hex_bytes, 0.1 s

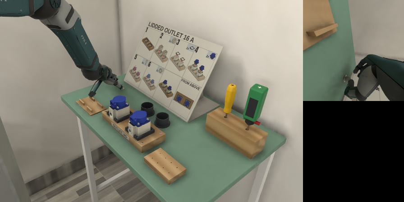R -138 583 1051, 65 68 34, -45 -1 89, 13, tips 18 27 106, 17 67 108, 6 44 74. Base. Camera 608, 0 54 84, 100 -1 0

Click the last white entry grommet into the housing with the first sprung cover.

7FF7FA8328067F47FCDCB800800800800800800800800800800800800
